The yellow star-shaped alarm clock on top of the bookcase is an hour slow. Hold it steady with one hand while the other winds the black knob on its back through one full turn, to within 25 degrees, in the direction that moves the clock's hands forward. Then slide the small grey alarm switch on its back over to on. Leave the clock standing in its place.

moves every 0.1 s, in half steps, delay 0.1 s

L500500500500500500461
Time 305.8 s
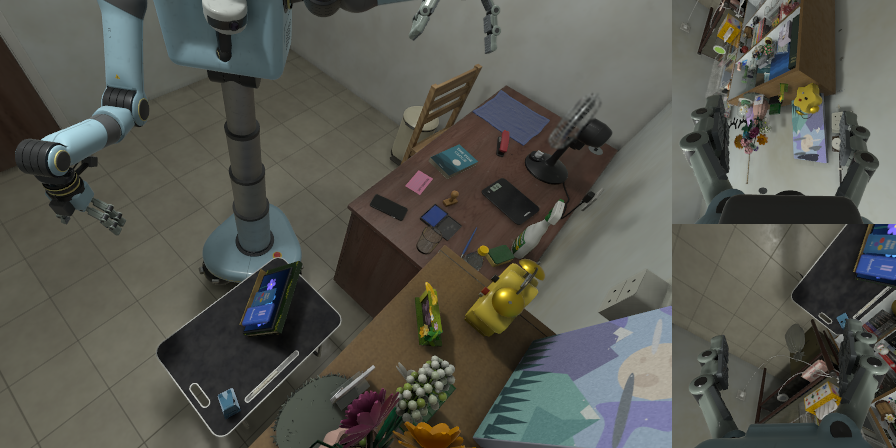C555 R375696377501600500600499493104e380665451 L558568396493573432600506495104e588575492

R504498496498496498500 L502498488496502504500
R510494490496488496500 L506494466490504512500
R518490478494478494500 L514492434482506522500
R524486470492470490500 L522492406474508532500e506552448
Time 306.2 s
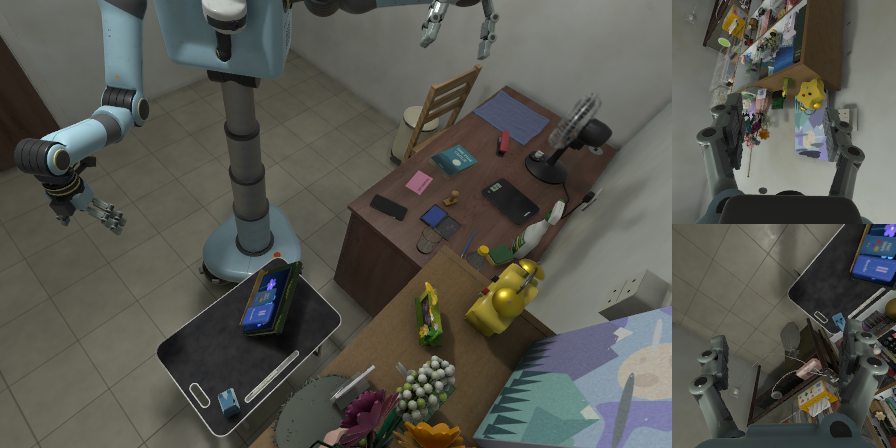C555 R376695376503600498600497500104e380664451 L558567391487569429599512493072e588578490

R530482464490464488500 L528494390470508538500e502556448
R530482464488464490500 L532496388466506540500e498560448
R530480466488464490500 L532500390462504540500e494568444
R530480468488464490500 L534506390460500542500e488582438
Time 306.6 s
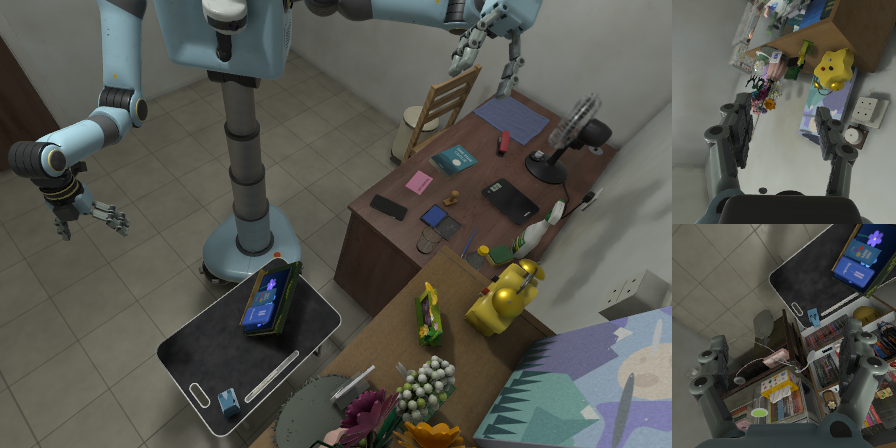C555 R383692368512599492596491526104e381661447 L564567369466545418591536482065e589590479

R530476466486464490500 L534510392460498542500e480586436
R532476466484464490500 L532514396458494542500e472584438
R532474468484464490500 L530516406458490544500
R532474470484466490500 L528518416460486544500
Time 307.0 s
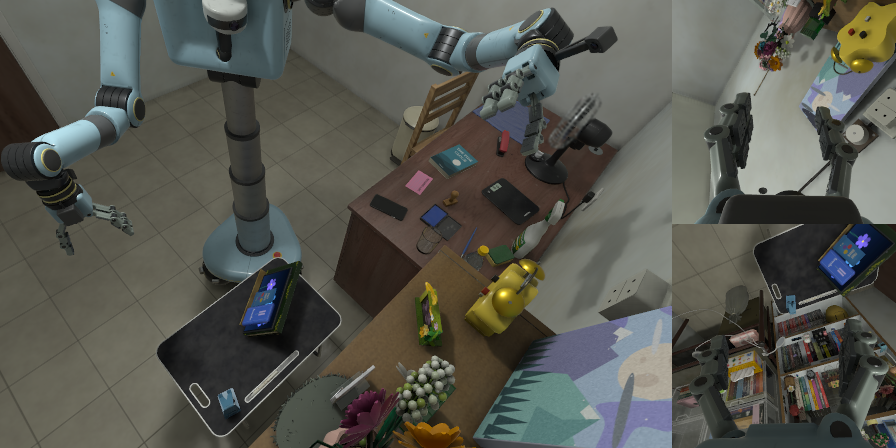C555 R390687360522597487584488552104e382658443 L571570346458507409577556469065e584608465

R532470470482466490500 L526516426462482544500
R532470470480466490500 L524516434462480544500
R532470472480466492500 L522516440466476546500
R532468472480466492500 L522514444472472546500
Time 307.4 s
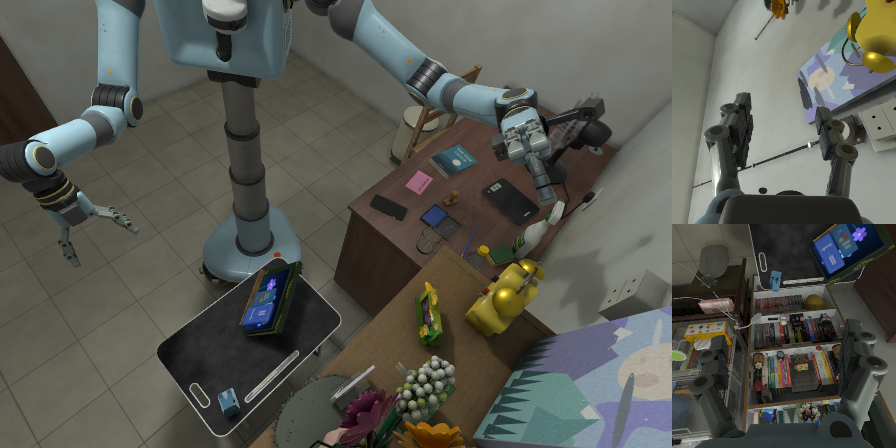C555 R397681354533593481567492574104e382655439 L577574330473470408560569460065e575624453

R532466472480466492500 L518510450478468548500
R532466474480468492500 L516502454482468550500
R526472480482474494500 L510496468486474540500
R514482488488484496500 L506496482494484526500
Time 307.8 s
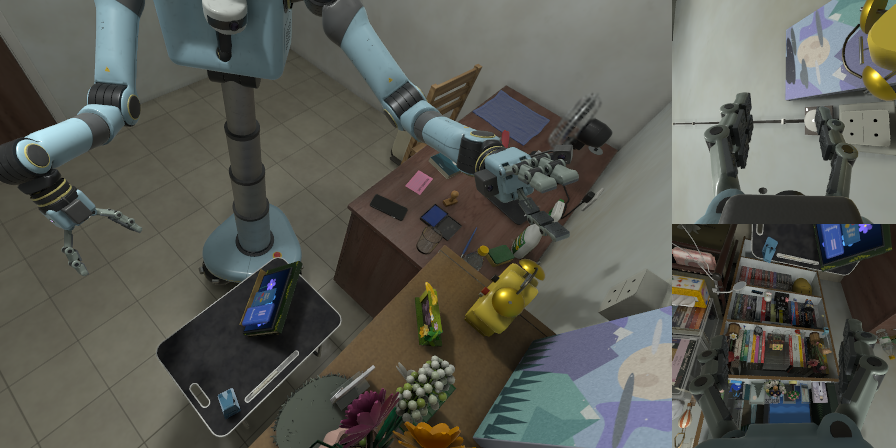C555 R404674347543587477547501588104e383651435 L581575319507453412542581460065e561634442

R508488494492492498500 L502500490500490516500
R508488496494494498500e500496500 L502500492502494514500e482502484
R508490496494492498500 L500496492500494512500
R506496498496492498500 L500500486502494514500
